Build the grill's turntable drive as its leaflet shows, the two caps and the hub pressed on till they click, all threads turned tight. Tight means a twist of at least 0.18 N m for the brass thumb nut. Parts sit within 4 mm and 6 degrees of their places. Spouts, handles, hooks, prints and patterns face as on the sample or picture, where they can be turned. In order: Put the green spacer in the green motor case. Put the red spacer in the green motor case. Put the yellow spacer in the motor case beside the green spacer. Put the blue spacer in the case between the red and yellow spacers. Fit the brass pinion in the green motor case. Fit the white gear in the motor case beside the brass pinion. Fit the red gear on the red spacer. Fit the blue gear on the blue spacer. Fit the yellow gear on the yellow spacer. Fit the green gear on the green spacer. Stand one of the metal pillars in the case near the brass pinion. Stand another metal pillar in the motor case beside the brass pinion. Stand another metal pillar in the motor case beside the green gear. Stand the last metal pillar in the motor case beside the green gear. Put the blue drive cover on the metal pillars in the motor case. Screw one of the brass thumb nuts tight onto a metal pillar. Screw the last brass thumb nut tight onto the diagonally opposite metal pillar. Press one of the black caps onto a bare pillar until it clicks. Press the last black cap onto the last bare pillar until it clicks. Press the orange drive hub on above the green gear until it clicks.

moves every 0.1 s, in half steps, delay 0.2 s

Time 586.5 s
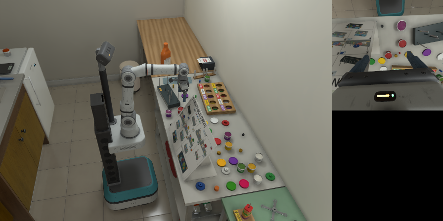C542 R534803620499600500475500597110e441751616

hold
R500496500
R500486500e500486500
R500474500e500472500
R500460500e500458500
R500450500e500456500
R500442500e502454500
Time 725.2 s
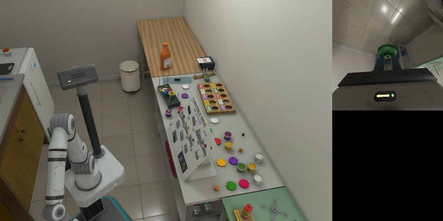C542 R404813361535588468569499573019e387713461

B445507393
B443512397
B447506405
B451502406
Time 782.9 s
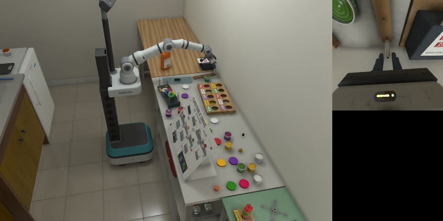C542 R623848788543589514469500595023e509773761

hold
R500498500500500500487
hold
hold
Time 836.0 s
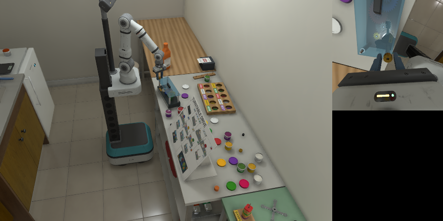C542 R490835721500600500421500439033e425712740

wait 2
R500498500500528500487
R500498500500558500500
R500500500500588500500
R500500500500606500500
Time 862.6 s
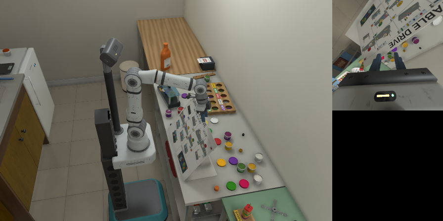C542 R565776534520598492539500592036e460712549

R604556519500480498500
R600560518500480498500
R598566516500480498500
R596572516500478498500
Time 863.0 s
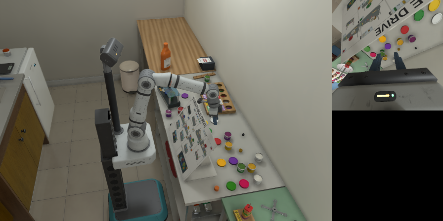C542 R585786537521598494527500596036e478714548

R594576516500478498500
R590578514500480498500
R585582513500480498500
R581586511500480498500
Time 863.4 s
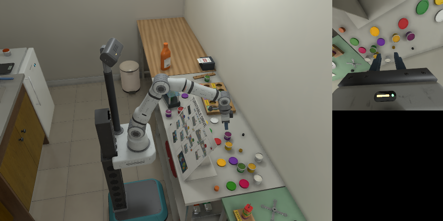C542 R604801540522598497513500599036e498720547

R577588511500480498500
R573592510500480498500
R569596510500478498500
R565600509500478496500
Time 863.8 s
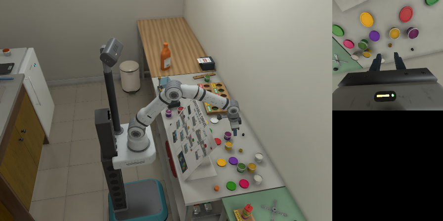C542 R620818543522597500499500600036e516730547

R561600507500480496500
R555600505500482498500
R547596506500482498500
R532576503500486498500
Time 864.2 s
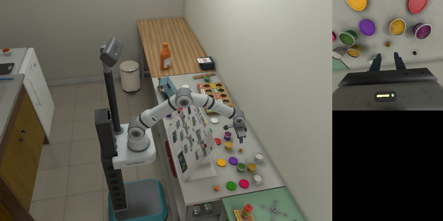C542 R633838544523597503484500599036e531744546

R520548502500490498500
R508522499
R502510500
hold
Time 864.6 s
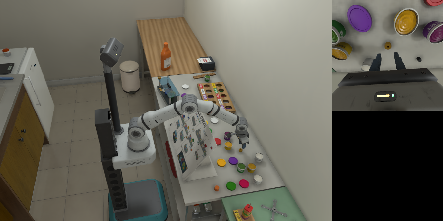C542 R639852545523597506476500597036e540755546

hold
R500498500
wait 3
R500512502
R500528502
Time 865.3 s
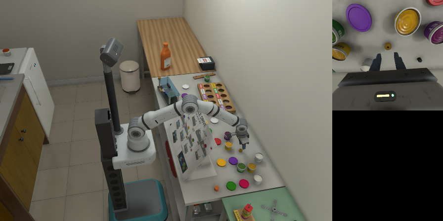C542 R639853545524597506476500597036e541756546

R500546502
R500554502
R498548502
R498538500
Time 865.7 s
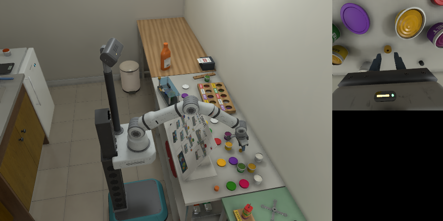C542 R639859545523597506476500597036e542758546

R500520500
hold
hold
R498498500500500500484
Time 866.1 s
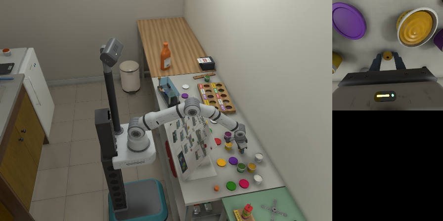C542 R639866546524597506476500597036e544762546

hold
hold
hold
hold
hold
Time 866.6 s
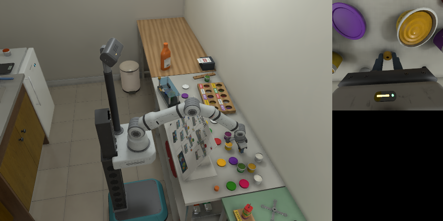C542 R639866546524597506476500597025e544762546

R498488502500496500500
R496472504500490500500
R491450515500478500500
R484432525500464500500
R472412545500450500500
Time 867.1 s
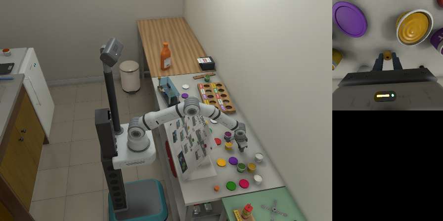C542 R639862546523597507471500596025e544761546

R461398558500438500500
R450394573500432500500
R441400581500428500500
R433410590500428502500
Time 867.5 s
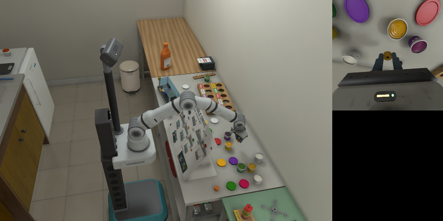C542 R633845555520597515439500579025e537751548

R428418594500428502500
R422428597500428502500
R418438601500428500500
R415446604500428500500
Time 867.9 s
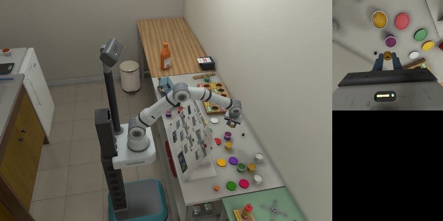C542 R619827573510597522409500541025e527740554

R413454604500428500500
R411460604500426502500
R409466604500426502500
R407472606500428500500
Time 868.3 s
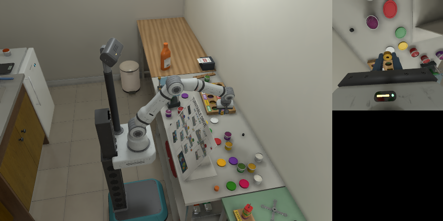C542 R603817594499597524400501492025e517732561

R407478604500428500500
R407484604500428500500
R407488604500428502500
R407494604500428502500
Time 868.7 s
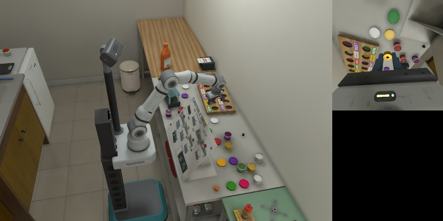C542 R584811615487597520417500444025e509728569

R404496603500428500500
R404502601500430500500
R404506599500430500500
R406512598500428500500
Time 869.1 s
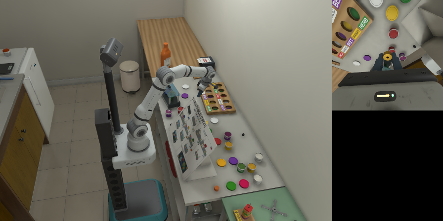C542 R565810635479597511454500411025e503727578

R406518596500428500500
R405524590500430502500
R409528584502434502500
R422532569502444500500
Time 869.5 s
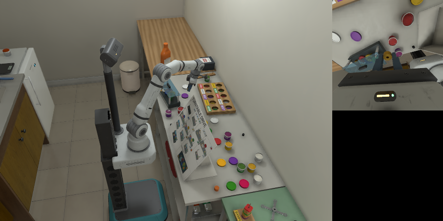C542 R546813655476597499502499400025e498729590

R436530552502454500500
R459524532500470500500
R475516516500482500500
R489508507500492500500
